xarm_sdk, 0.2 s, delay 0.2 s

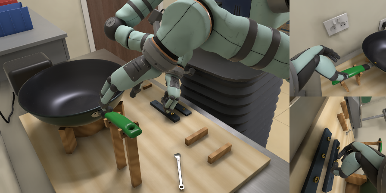R 356 -14 881, 40 -29 -87, 59 81 0, 3, tips 14 28 90, 15 52 92, 6 36 62. L 603 123 1113, -5 -45 -89, -99 11 0, 46, tips 12 -10 105, 18 -69 105, 3 -69 105. Base. Camera 831 484 1397, -52 -65 -56, -75 66 -7
right.set_servo_cartesian([356.2, -14.3, 880.7, 179.7, 29.7, 144.0])
right.set_gripper_position(36)
right.move_thumb(14.3, 28.2, 90.3)
right.move_index(14.8, 52.2, 91.8)
right.move_middle(5.5, 36.3, 62.2)
left.set_servo_cartesian([603.0, 122.6, 1113.1, 180.0, -27.0, -96.0])
left.set_gripper_position(484)
left.move_thumb(12.4, -10.1, 104.5)
left.move_index(18.0, -68.5, 105.5)
left.move_middle(3.5, -68.7, 105.3)
base.move(0.0, 0.0, 0.0)

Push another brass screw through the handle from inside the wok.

right.set_servo_cartesian([355.1, -14.7, 880.3, 179.9, 29.7, 144.1])
right.set_gripper_position(1)
right.move_thumb(14.3, 30.4, 90.3)
right.move_index(15.9, 45.7, 91.7)
right.move_middle(5.5, 36.4, 61.8)
left.set_servo_cartesian([603.0, 122.5, 1113.2, 180.0, -26.9, -96.0])
left.set_gripper_position(487)
left.move_thumb(12.5, -9.4, 104.5)
left.move_index(18.0, -68.9, 105.5)
left.move_middle(3.5, -68.5, 105.3)
